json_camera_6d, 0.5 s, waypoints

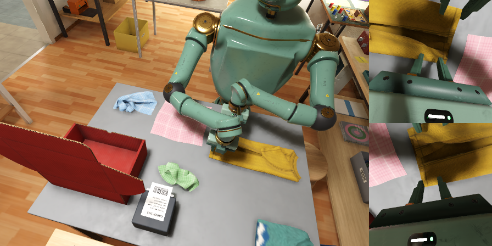R 142 114 856, -3 48 88, 95 28 -12, 34. L 199 35 915, -11 77 62, -95 -27 16, 34. Base. Camera 784, 6 -62 -79
{"right": {"position": [0.142, 0.114, 0.856], "rotation": [0.300, -0.833, 0.465, 0.954, 0.276, -0.120], "gripper": 0.034}, "left": {"position": [0.199, 0.035, 0.915], "rotation": [-0.295, 0.573, -0.765, -0.949, -0.271, 0.163], "gripper": 0.034}, "base": [0.000, 0.000, 0.000]}

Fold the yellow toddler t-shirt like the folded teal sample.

{"right": {"position": [0.143, 0.116, 0.862], "rotation": [0.241, -0.850, 0.468, 0.970, 0.223, -0.095], "gripper": 0.034}, "left": {"position": [0.176, 0.036, 0.925], "rotation": [-0.218, 0.583, -0.783, -0.968, -0.232, 0.098], "gripper": 0.034}, "base": [0.000, 0.000, 0.000]}
